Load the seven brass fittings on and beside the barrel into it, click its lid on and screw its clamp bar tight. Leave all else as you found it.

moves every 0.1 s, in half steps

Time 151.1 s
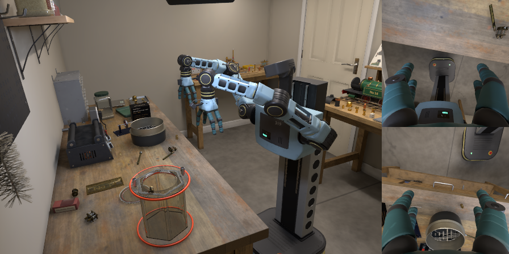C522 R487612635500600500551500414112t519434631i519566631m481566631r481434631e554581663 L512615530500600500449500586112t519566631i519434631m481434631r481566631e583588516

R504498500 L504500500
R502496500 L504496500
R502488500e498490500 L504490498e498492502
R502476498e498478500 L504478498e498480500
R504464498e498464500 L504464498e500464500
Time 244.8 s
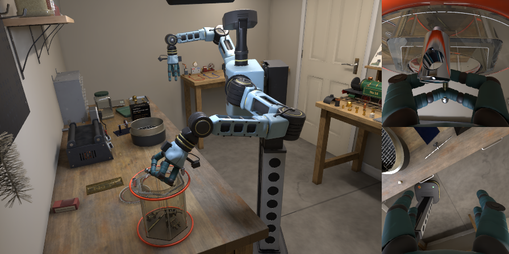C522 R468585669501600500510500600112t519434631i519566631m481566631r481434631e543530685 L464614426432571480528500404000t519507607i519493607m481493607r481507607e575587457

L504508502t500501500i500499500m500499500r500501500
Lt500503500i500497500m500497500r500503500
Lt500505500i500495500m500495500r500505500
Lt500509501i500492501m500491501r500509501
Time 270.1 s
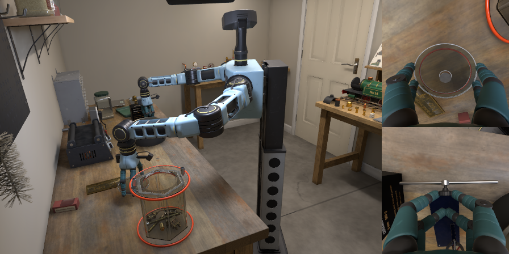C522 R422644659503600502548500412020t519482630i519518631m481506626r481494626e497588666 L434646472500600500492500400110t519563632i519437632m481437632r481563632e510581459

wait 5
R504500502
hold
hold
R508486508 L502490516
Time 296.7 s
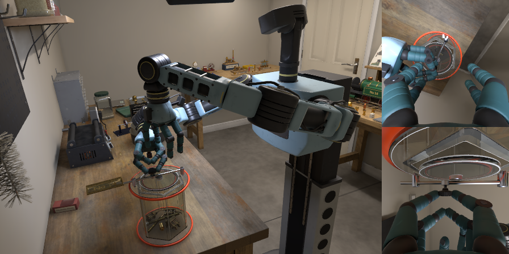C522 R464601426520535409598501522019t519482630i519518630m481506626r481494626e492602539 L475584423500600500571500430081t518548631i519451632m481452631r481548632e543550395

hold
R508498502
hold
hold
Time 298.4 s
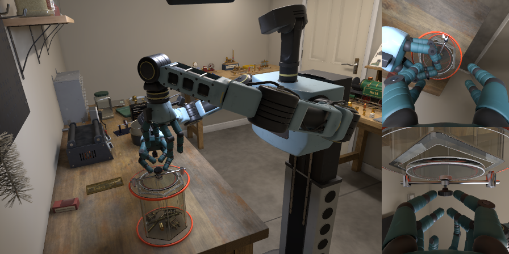C522 R468601427519535408598501521032t519476631i519524631m481512627r481488627e493603542 L475584423500600500571500430081t518548631i519451632m481452631r481548632e543550395

Rt500497500m500514503r500486503
Rm500509502r500491502
hold
R502498502t500497500i500503500m500506501r500494501
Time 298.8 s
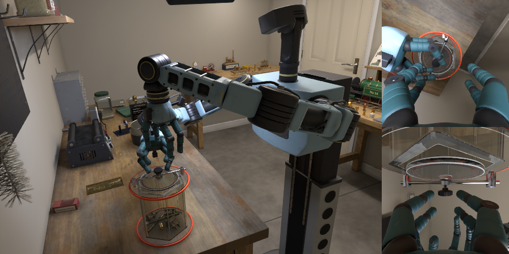C522 R468601427519535408598501521039t519472631i519528631m481526631r481474631e493603542 L475584423500600500571500430081t518548631i519451632m481452631r481548632e543550395

R500498510
R496500522t500494500i500506500m500507500r500493500 L502500500t500496500i500503500m500504500r500497500
R490502542498498500500t500492500i500509500m500509500r500491500 L496510502
R483508556496494498500t500495500i500506500m500506500r500494500 L486522504t500491500i500509500m500510500r500491500e492500516
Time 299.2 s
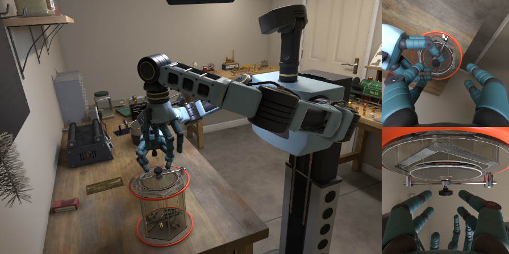C522 R467601430519535408598501521051t519466631i519533631m481533631r481467631e493604544 L474584423500600500571500430076t518545631i519453632m481454631r481547632e543551395

R479518566488488496500t500489500i500512500m500512500r500488500 L470544506t500489500i500510500m500511500r500490500e482508528
R477528566482484494500t500495500i500505500m500506500r500494500 L456562506t500489499i500510499m500511499r500490499
R481536556478482492500t500490500i500510500m500510500r500489500 L452574505t500488499i500510499m500511499r500489499
R486538542480484494500m500507500r500493500 L456578506t500490500i500511500m500511500r500488500
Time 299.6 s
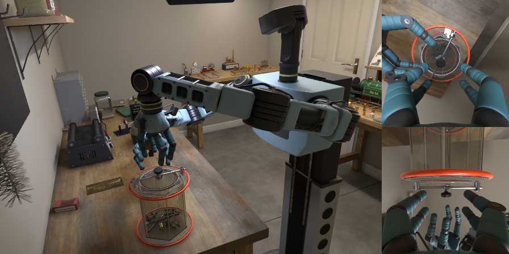C522 R463604440527527407596501528069t519457631i519542631m481542631r481458631e496608548 L468593424500600500571500430052t518532631i519464631m481466631r481535631e540553400

R494534524486488496500 L472570502t500495500i500511500m500505500r500490500
R500528512 L488560502t500497500i500505500m500505500r500495500
R504520504 L500542498t500499500m500501500r500499500
R504512500 L504530500t500496499i500505499m500506499r500495499
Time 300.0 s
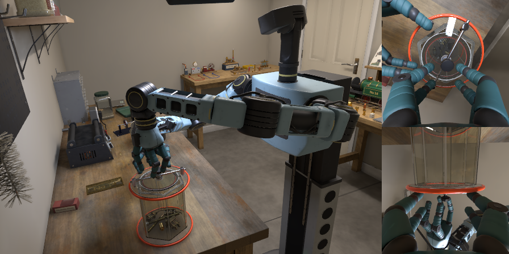C522 R462609443532520407594501533078t518452631i519547631m481547631r481453631e498611548 L464603424500600500571500430038t518526631i519472631m481473631r481527631e537558402

R502512498502500500500 L504516498t501500500i500501500m500501500r500499500
R502512498i500502500 Lt500496500i500507499m500506499r500493499
Ri500503501 Lt500501500i500501500m500500501r500500501
Lt500501500r500501500
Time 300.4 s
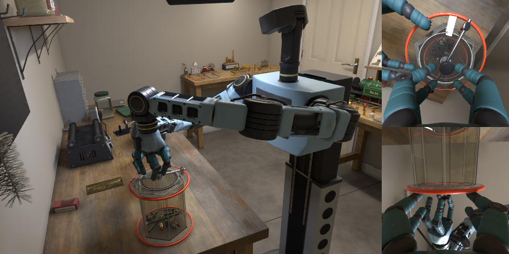C522 R462609443532520407594500533078t518452631i519546631m481548631r481453631e498611548 L465605424500600500571500430031t519523631i519476631m481477630r481523631e537559401

Ri500504501
Ri500504500 Lm500499500
hold
hold
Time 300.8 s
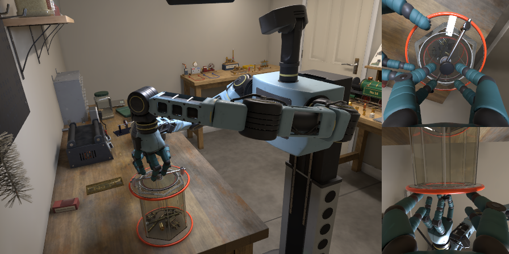C522 R462609443532520407594499533078t518452631i519546632m481548631r481453631e498611548 L464605424500600500571500430033t519525631i519476631m481475631r481525631e537559401

Rt501501501i500505499 L500500498
hold
hold
Rt502500500i500505499
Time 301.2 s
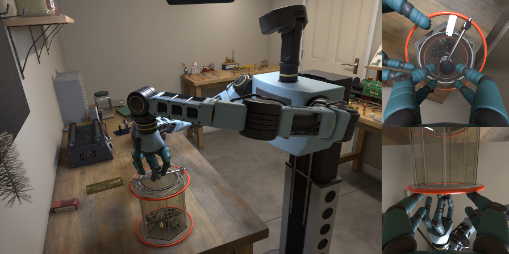C522 R462609443532520407594500533078t518452632i519547631m481548631r481453631e498611548 L464605424500600500571500430033t519525631i519476631m481475631r481525631e537559401

Ri500506499
hold
hold
hold
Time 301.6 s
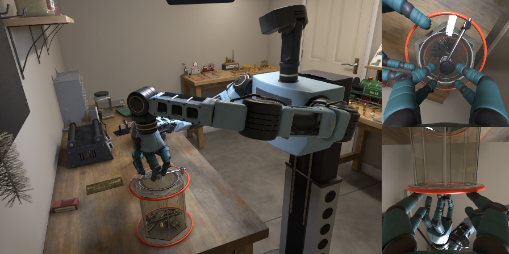C522 R462609443532520407595500533078t519452631i519547631m481548631r481453631e498611548 L464605424500600500571500430033t519525631i519476631m481475631r481525631e537559401

Ri500506499
Ri500507499
hold
Rt501500499
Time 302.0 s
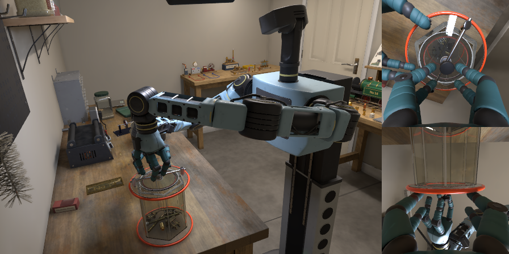C522 R462609443532520407595500533079t519452631i519547631m481548631r481453631e498611548 L464605424500600500571500430033t519525631i519476631m481475631r481525631e537559401

hold
hold
hold
Ri500507499
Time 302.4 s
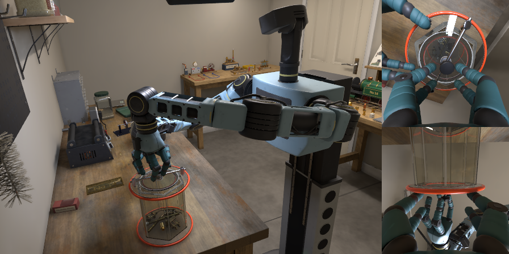C522 R462609443532520407594500533079t519452631i519547631m481548631r481453631e498611548 L464605424500600500571500430033t519525631i519476631m481475631r481525631e537559401

hold
hold
Rt502499501
Ri500508500
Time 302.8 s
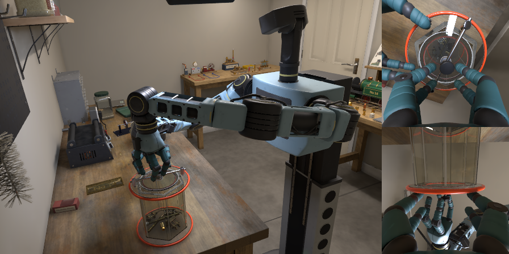C522 R462609443532520407594500533079t519452631i519547631m481548631r481453631e498611548 L464605424500600500571500430033t519525631i519476631m481475631r481525631e537559401

hold
hold
Rt501499500i500508499
hold
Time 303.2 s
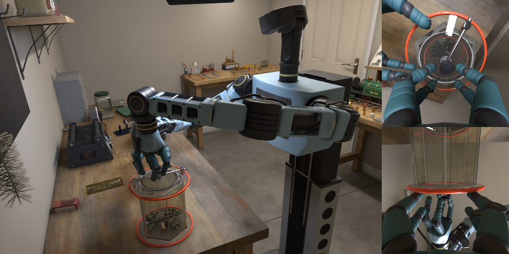C522 R462609443532520407594500533079t519452632i519548632m481548631r481453631e498611548 L464605424500600500571500430033t519525631i519476631m481475631r481525631e537559401

hold
hold
Rt501499499i500508498
hold
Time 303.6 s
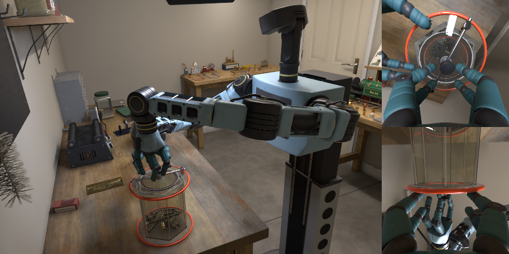C522 R462609443532520407594500533079t519452631i519548632m481548631r481453631e498611548 L464605424500600500571500430033t519525631i519476631m481475631r481525631e537559401

hold
hold
hold
Ri500508499
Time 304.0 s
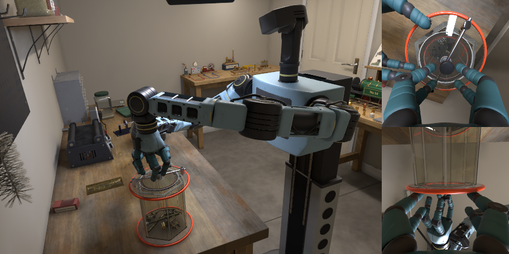C522 R462609443532520407594500533079t519452631i519548631m481548631r481453631e498611548 L464605424500600500571500430033t519525631i519476631m481475631r481525631e537559401

hold
hold
hold
hold
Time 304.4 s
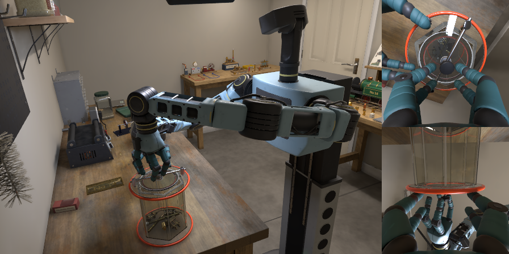C522 R462609443532520407594500533079t519452631i519548631m481548631r481453631e498611548 L464605424500600500571500430033t519525631i519476631m481475631r481525631e537559401

Rt501499501i500509499
hold
hold
Rt501498500
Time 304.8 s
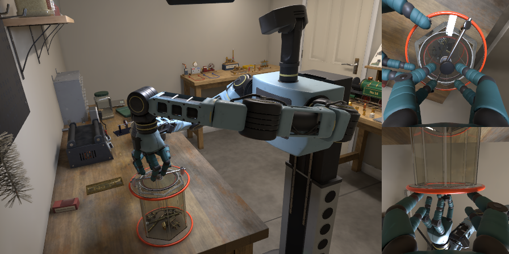C522 R462609443532520407595500533079t519452632i519548631m481548631r481453631e498611548 L464605424500600500571500430033t519525631i519476631m481475631r481525631e537559401

hold
hold
hold
L504500498t500498500i500501500m500502500r500498500
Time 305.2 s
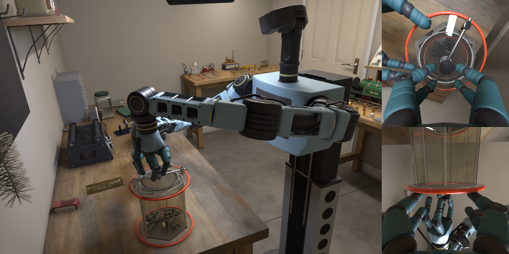C522 R462609443532520407595500533080t519452632i519548631m481548631r481453631e498611548 L464605424500600500571500430033t519525631i519476631m481475631r481525631e537559401

Rt501498499 L504500496t500496499i500507498m500508498r500492498
Lt500496500i500504500m500505500r500496500
Lt500496500i500504500m500504500r500496500
Lt500497501i500503501m500503501r500497501
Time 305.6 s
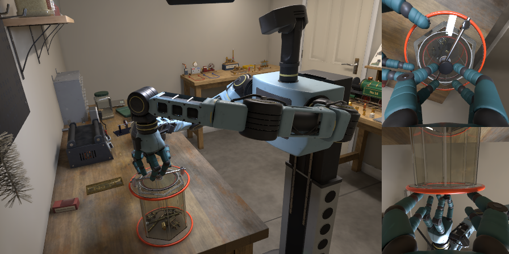C522 R462609443532520407594500533080t519452631i519548631m481548631r481453631e498611548 L464605424500600500571500430025t519521630i519480630m481480631r481521630e537559401

Lt500496501i500503501m500504501
Lt500501500i500499500m500504500r500496500
Lt500493497i500511496m500511496r500489496
Lt500482492i500527487m500525487r500475488
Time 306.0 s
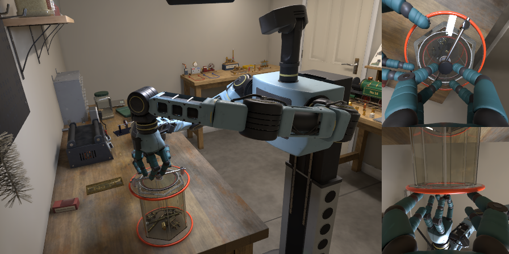C522 R462609443532520407594500533080t519452631i519548631m481548631r481453631e498611548 L464605424500600500571500430021t519519630i519481631m481488629r481512629e537559401

Lt500474487i500539477m500534477r500466478
Lt500475487i500538476m500527481
L502500500500502500500t500475488i500539477m500524484r500476484
L500500500500518500500t500476489
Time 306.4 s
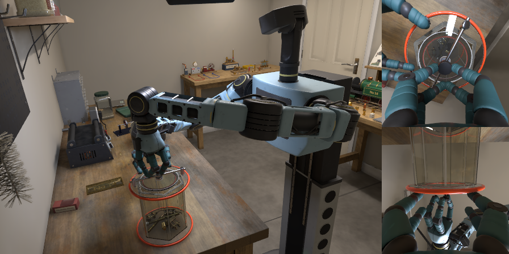C522 R462609443532520407594500533080t519452631i519548631m481548631r481453631e498611548 L464605424500600500571500430019t519517629i519482630m481496626r481505626e537559401

L498500504500540500500i500539476
L496498508500572500500
L496498514500598500500i500538477m500523484r500477485
Rt501499500 L496498516500616500500
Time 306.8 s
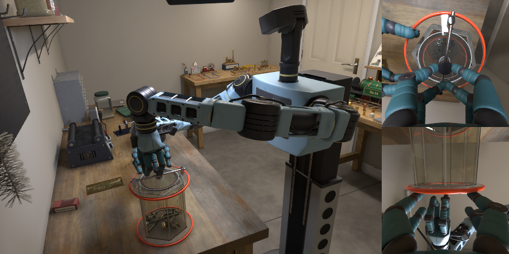C522 R462609443532520407594500533080t519452631i519548631m481548631r481453631e498611548 L464605425500600500539500408019t519517629i519482630m481496626r481506626e537559402

L498500520500624500500t500477490m500523485
L502500520500626500500
L504500520500626500500
L508500518498626500500t500478490i500536479m500522486r500478486
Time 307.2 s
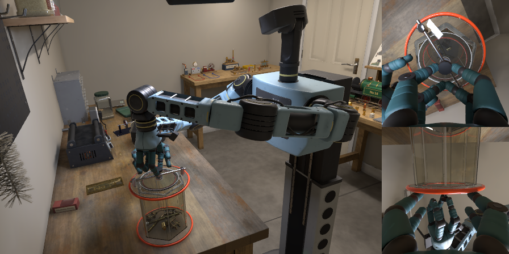C522 R462609443532520407594500533080t519452631i519548631m481548631r481453631e498611548 L463605428500600500480500402019t519517630i519482630m481496626r481506626e536560404

L512500516500626500500m500521486
L514500516500626500500i500535480r500479487
Rt501499501 L518500512500626500500t499479491m500520487
L520500510500626500500
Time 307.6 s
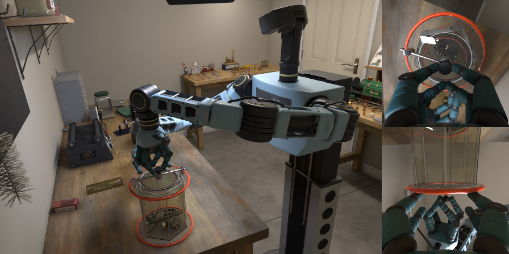C522 R462609443532520407595500533080t518452631i519548631m481548631r481453631e498611548 L465605431500600500417500445019t519517630i519482630m481496626r481506626e536560403

L522500506500626500500
Ri500508499 L522500502500626500500
Rt501498500i500503500m500499500r500501500 L522500500500626500500
Rt500502499i500494500m500493500r500507500 L522500496500626500500r500480487
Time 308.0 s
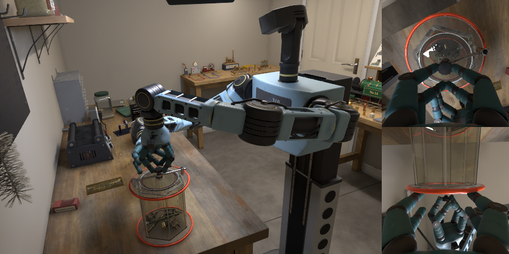C522 R462609443532520407595500532080t518452632i519548631m481548631r481453631e498611548 L468605432500600500400500502019t518517630i519482630m481496626r481506626e537561400

Rt500506500i500487500m500487500r500513500 L520500494500626500500
Rt500509500i500484500m500486500r500514500 L520500490500626500500
Rt501508500i500490500m500494500r500506500 L516500486500626500500
Rt501503500i500494500m500502500r500498500 L514500482500626500500
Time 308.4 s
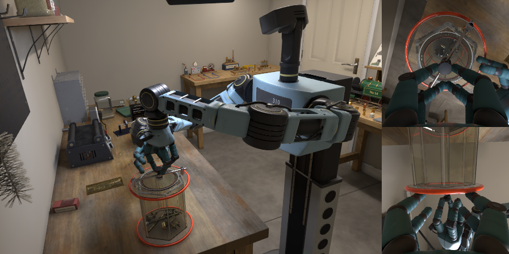C522 R463609443532520407594499533071t518457631i519544631m481535631r481465631e498611548 L471605431499600500430500572019t518517630i519482630m481496626r481506626e539562396

Rt501500500i500497500m500506500r500494500 L512500480500626498500
Rt501499500i500498500m500507500r500493500 L508500478500626498500
Rt501498500i500499500m500506500r500494500 L506500478500626500500
Ri500500501m500505500r500495500 L502500478500626500500
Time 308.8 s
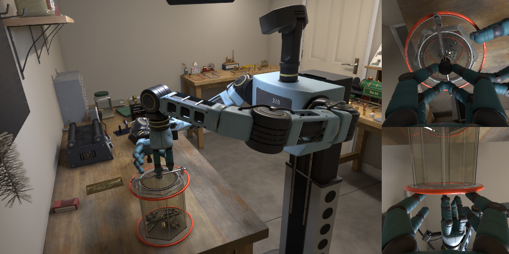C522 R463609443532520407594500533072t518456631i519545631m481542631r481458631e498611548 L473605428500600500484500599019t518517630i519482630m481496626r481506626e540563394

Rt501498500i500501500r500496500 L500500478498626500500
Rm500503500 L496500478498626500500
Rt501497500r500498500 L492500478498626500500
Ri500501500 L488500480500626500500
